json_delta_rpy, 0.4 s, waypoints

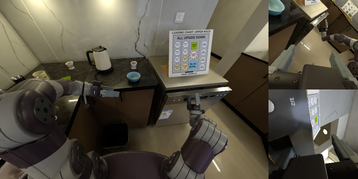R 545 -495 801, 81 -4 58, -58 0 81, 94. L 394 113 999, 30 -85 -42, -79 -47 40, 94. Base. Head 0 43. Camera 28 -4 1359, 73 0 -68, 0 -100 0

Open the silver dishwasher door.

{"right": {"position": {"x": -56.0, "y": -7.5, "z": -0.9}, "rotation": {"roll": -1.0, "pitch": 1.2, "yaw": -0.3}}, "left": {"position": {"x": 0.6, "y": 1.0, "z": -0.8}, "rotation": {"roll": -0.1, "pitch": 0.0, "yaw": 0.0}}, "base": {"forward": 0.1, "left": 0.0, "turn_left": 0.1}}
